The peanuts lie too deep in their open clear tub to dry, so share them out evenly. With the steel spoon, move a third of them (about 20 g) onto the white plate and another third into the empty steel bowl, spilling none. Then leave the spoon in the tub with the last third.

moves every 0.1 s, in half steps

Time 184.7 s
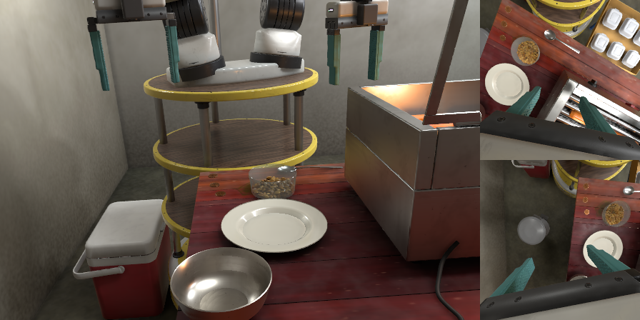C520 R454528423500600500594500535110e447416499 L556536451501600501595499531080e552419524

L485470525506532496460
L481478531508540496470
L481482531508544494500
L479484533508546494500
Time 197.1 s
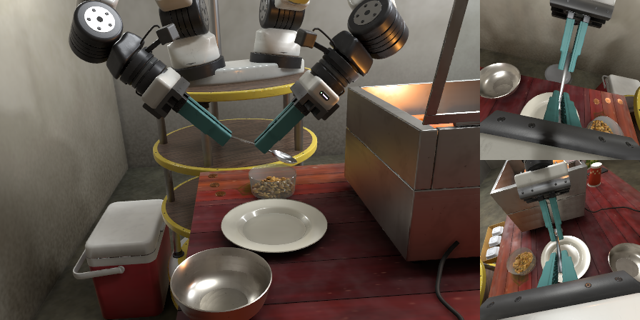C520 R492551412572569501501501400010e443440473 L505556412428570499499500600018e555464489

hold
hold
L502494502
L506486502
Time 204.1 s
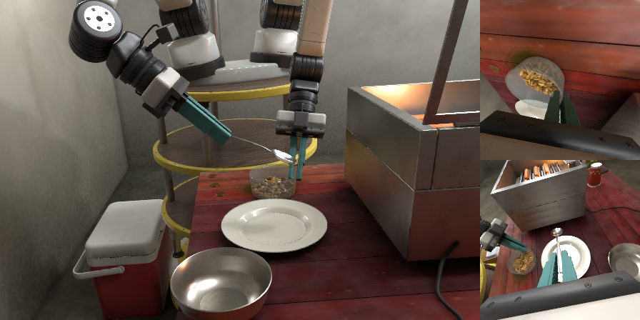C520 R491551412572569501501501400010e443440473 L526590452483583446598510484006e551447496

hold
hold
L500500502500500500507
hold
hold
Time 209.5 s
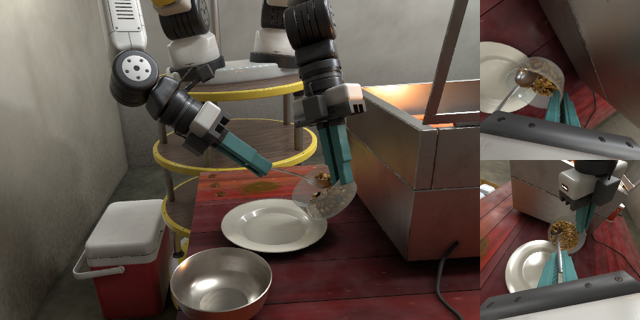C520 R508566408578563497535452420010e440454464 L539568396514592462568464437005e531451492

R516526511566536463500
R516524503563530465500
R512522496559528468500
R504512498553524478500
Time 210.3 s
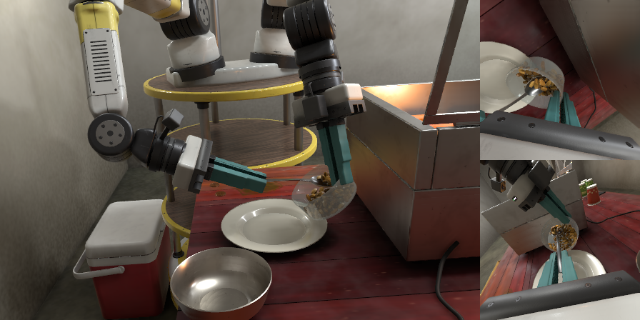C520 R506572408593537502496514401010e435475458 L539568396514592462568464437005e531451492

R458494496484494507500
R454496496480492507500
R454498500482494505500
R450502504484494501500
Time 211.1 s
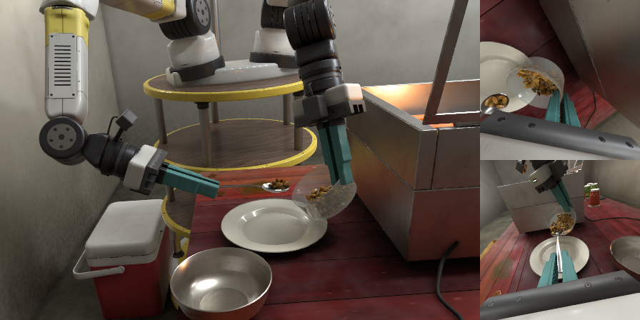C520 R485575409592539501504494400010e424476461 L539568396514592463568464437005e531451492

R475526515496500512500
R488522510493498520500
R496512504489494526500
R502504498477488525500
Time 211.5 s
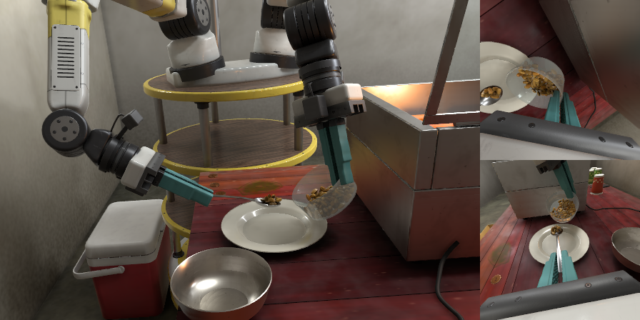C520 R482579410585553500508487401010e426472461 L539568396514592463568464437005e531451492

R504496490463480521500
R507492484449470516500
R511488482439462512500
R511486484434458507500
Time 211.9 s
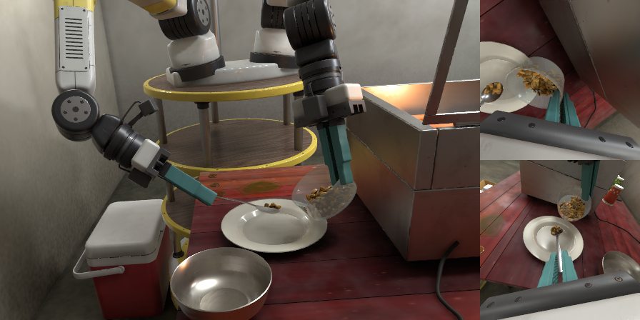C520 R484578407579561497533452419010e427466463 L539568396514592463568464437005e531451492

R511486486432458503500
R510486488428458499500
R510484488424456495500
R508484490420452491500
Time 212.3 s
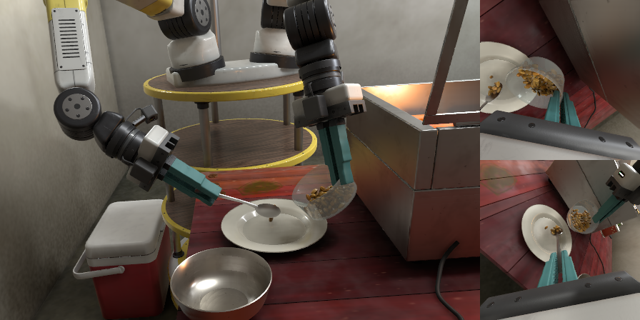C520 R486575404582556491551419471010e420468465 L539568396514592463568464437005e531451492

R510484492418452489500
R510484494418452489500
R508484498420452489500e472554501
R506480502426456489500
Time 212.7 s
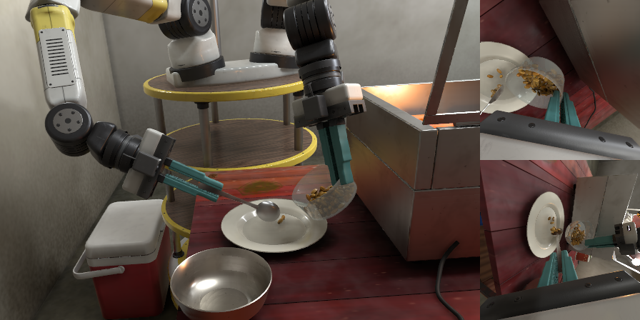C520 R487572402590543492542418540010e411478467 L539568396514592462568464437005e531451492

R508472504438464494500
R508456504458476500500
R510438504478488507500
R524422499493498518500
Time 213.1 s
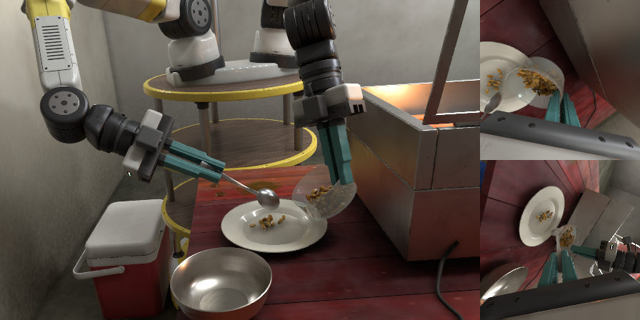C520 R489562403590543495535434566010e409476469 L539568396514592463568464437005e531451492

R540418490503504524500
R561432480507508528500
R573452477507510528500
R565468479505508522500
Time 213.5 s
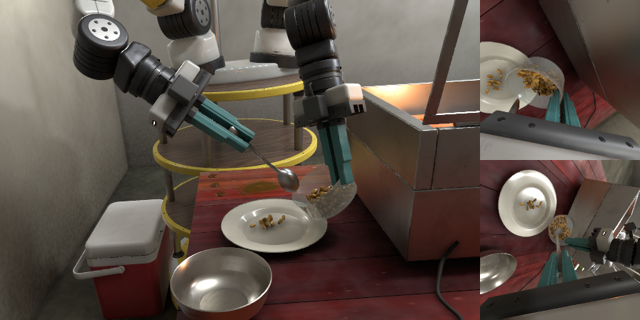C520 R501549399581559493550439561010e424455470 L539568396514592463568464437005e531451492

R545480486501506514500
R522490495
R508496500500500502500
hold
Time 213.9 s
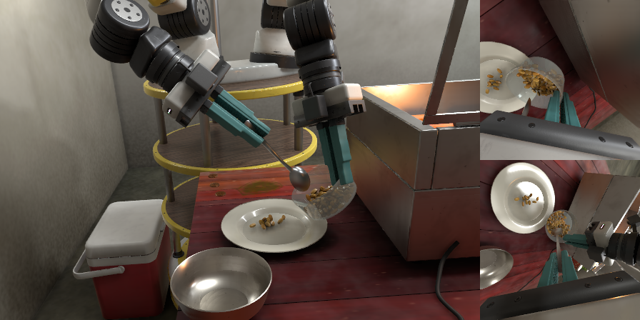C520 R507547396576564492556442560010e431451469 L539568396514592462568464437005e531451492

hold
R506500502498500504500 L500494504502500496500
R512502502498500506500 L498490504502500492500
R518512503498498508500 L496490504500498492500
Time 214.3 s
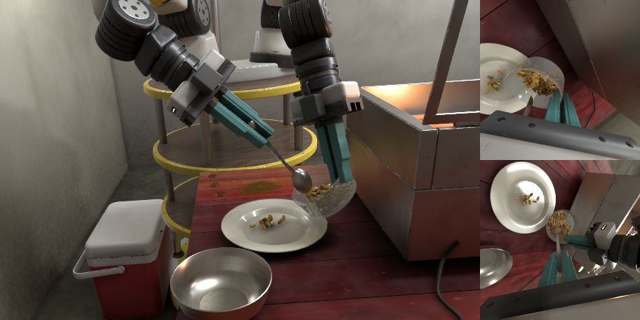C520 R508548396574566491557444560010e432450469 L538567396518591464567462437005e528451492

R522522503498498506500 L498492502500498492500
R524528503504506504500 L500494502
R518530507512516504500
R508524512526534507500
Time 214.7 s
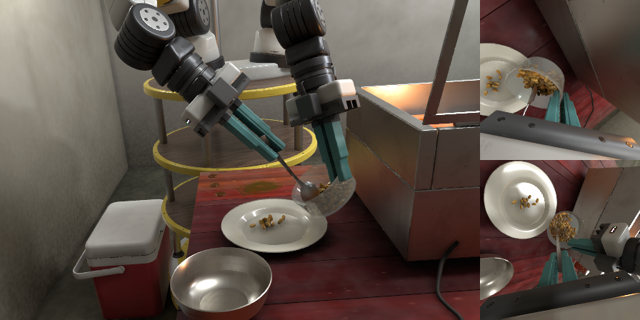C520 R512555397571570490564443552010e436451467 L538567396521591464567460437005e525451492

R495518520540548508500
R489512524548558506500
R487510527554562502500
R487512527556560494500
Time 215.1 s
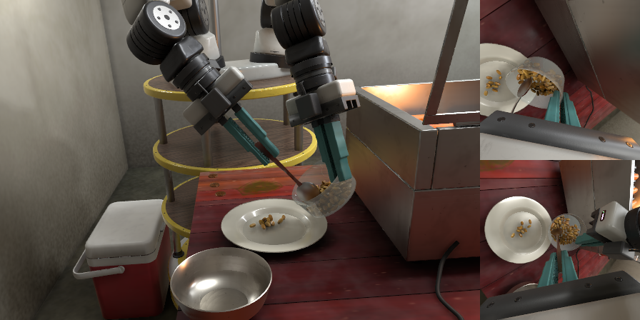C520 R510557401564576487577436504010e444444470 L538567396521591464566460437005e525451492

R487516525559558484500
R487520525561554476500
R489522526561550472500
R495522524561548470500
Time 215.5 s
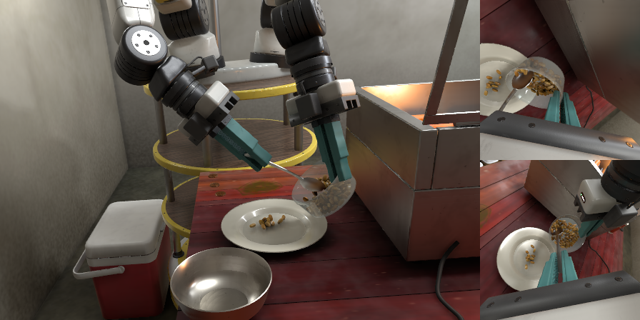C520 R507562406573569494551440439010e443448468 L538567396520591464566460437005e525451492

R501522522563544469500
R507522518565540465500
R516522513566536463500
R516522505563532465500
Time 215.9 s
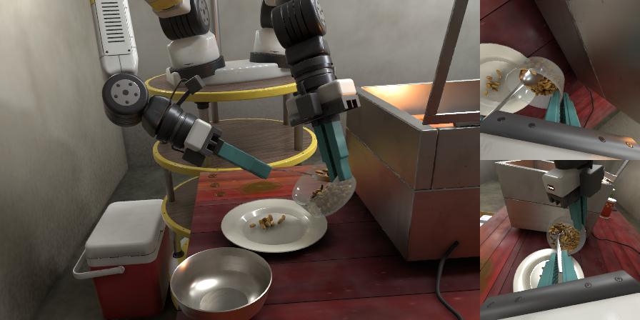C520 R509568409587549500516472405010e438461462 L538567396520591464566460437005e525451492

R514518499561526468500
R508512498557522476500
R500506502549518484500
R486500503532514493500 L500498504
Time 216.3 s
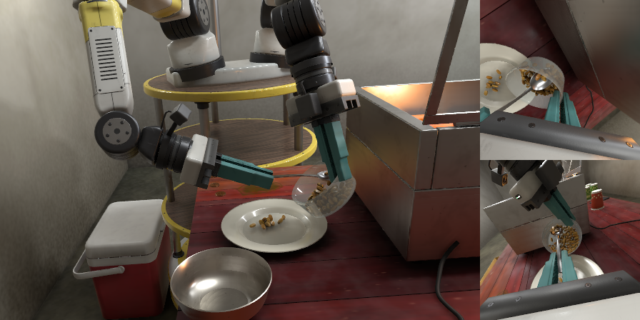C520 R510571409594535502498510401010e436474458 L538567396520591464567460437005e525451492

R474496503518508501500
R464494499500500506500
R460498496488494510500
R458500494482492507500
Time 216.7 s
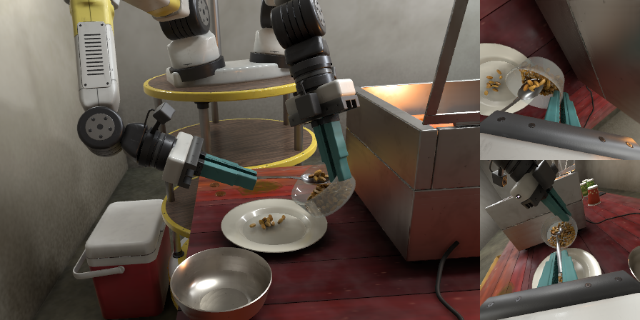C520 R502570408592539502498509400010e434472459 L538567396520591464567460437005e525451492

R454500494480494505500
R448504496482494501500
R446508496486496497500
R446514496490496496500
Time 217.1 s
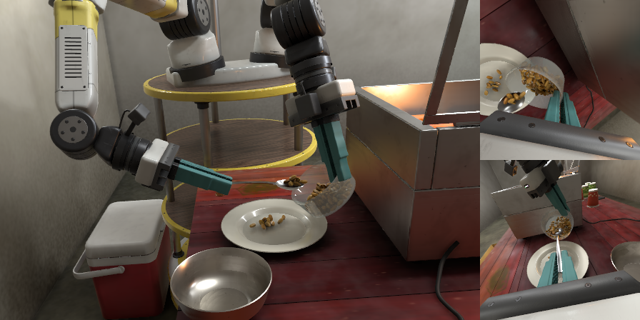C520 R490572406592539500502496400010e429474460 L538567396520591464567460437005e525451492

R450518494492496496500
R460524494494498502500
R472528493496500510500
R486522493495500518500
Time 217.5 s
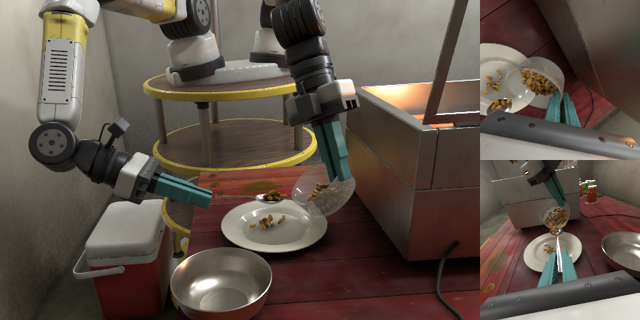C520 R482578404590543500504492400010e425480460 L538567396520591464567460437005e525451492

R494516494491496524500
R500506492479488525500
R504498488465482523500
R507492486451472518500
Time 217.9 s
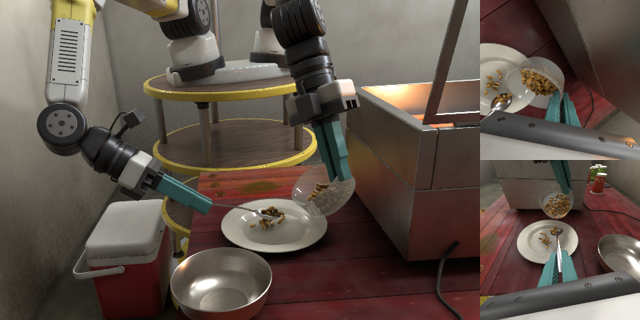C520 R482579402582557499517474405010e430473460 L538567396520591464567460437005e525451492

R509490484441464512500
R511488484436460507500
R511486486434460505500e492494504
R511484486430458501500
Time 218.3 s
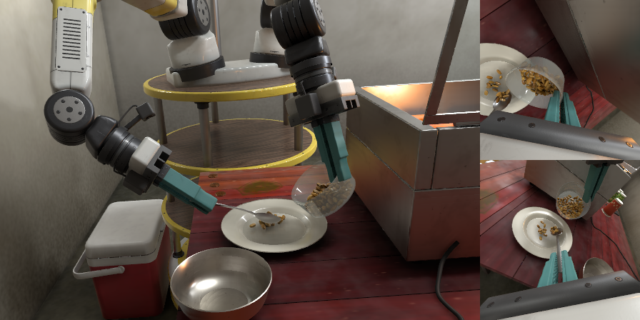C520 R484577398579560495541440431010e429470461 L538567396520591464567460437005e525451492

R510484488424456497500
R508486490422454491500
R508486492420452489500
R510484494418452489500
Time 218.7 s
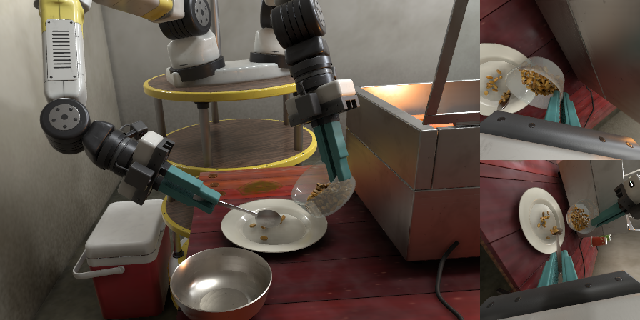C520 R486574395586550491550414501010e420475463 L538567396520591464567460437005e525451492

R510482498420452489500
R508480500426456489500
R508476502434462491500
R506462506450472498500
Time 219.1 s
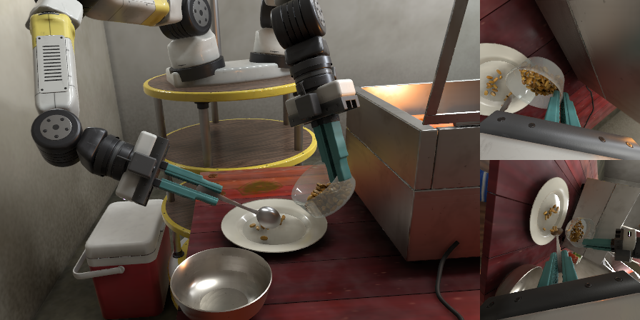C520 R488570395592540495535427558010e414484464 L538567396520591464567460437005e525451492

R510446506470484505500
R520426505489494516500
R536416503501502524500
R558424506507508528500
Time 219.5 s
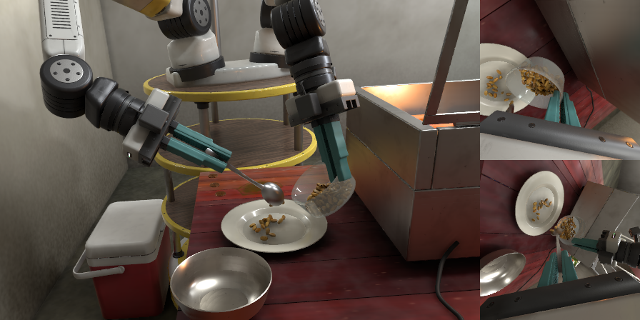C520 R493554395586551494542436564010e417468467 L538567396520591464567460437005e525451492

R574440509509510528500
R566462509505508524500
R548478506501506518500
R524490503502504508500
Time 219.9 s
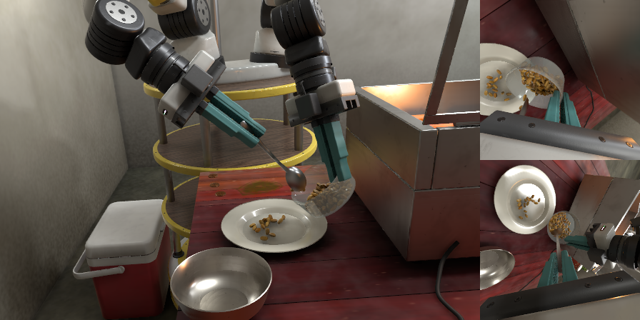C520 R506547397576564492556442560010e431450469 L538567396520591464567460437005e525451492

hold
hold
hold
hold
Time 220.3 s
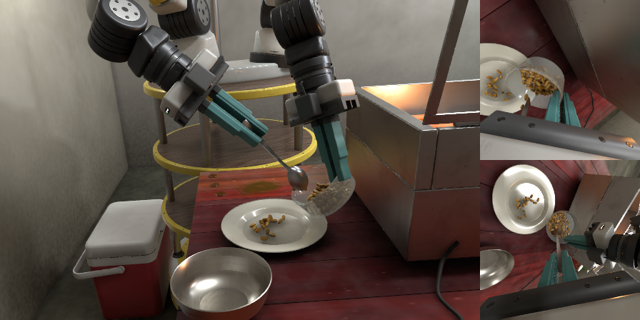C520 R506547397576564492556442559010e432450470 L538567396520591464567460437005e525451492

hold
hold
L502498504
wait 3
R506502502498498500500 L500496502500500498500
R512506500496496500500 L498494502500500494500
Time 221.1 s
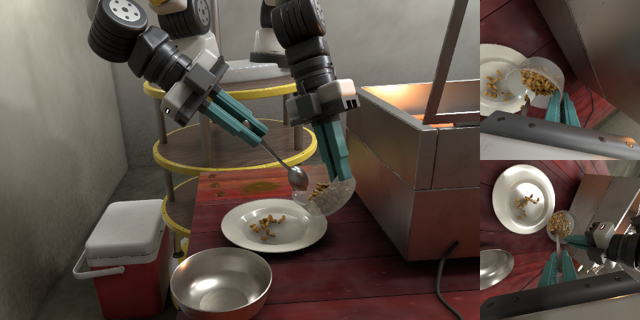C520 R506547396576564492556442559010e432450469 L538567397521591464567460437005e525451492

R520514497494494500500 L496494502498500492500
R526524495492494498500 L496494502498500494500
R526528499498500500500
R518526505508510502500
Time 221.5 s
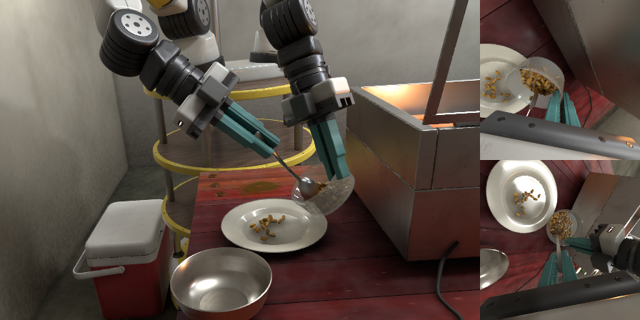C520 R511552395577564492553444563010e433455466 L537566396525590464565457437005e521451492

R506522512524526505500 L500496504
R493520518538542508500
R489514524548554510500
R491510528556560508500
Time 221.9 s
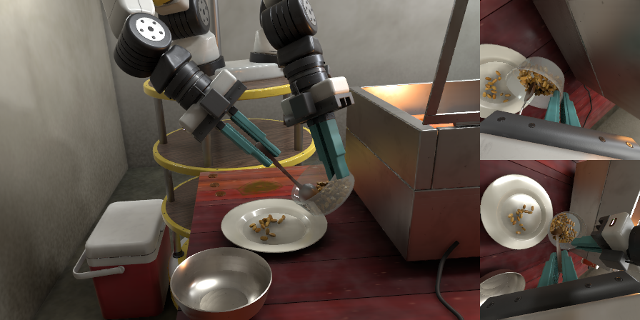C520 R510557398570570488570434529010e438450468 L537566397525590464564457437005e521451492

R489510528558560500500
R487512527560558492500
R487516527563554483500
R489518526563550477500
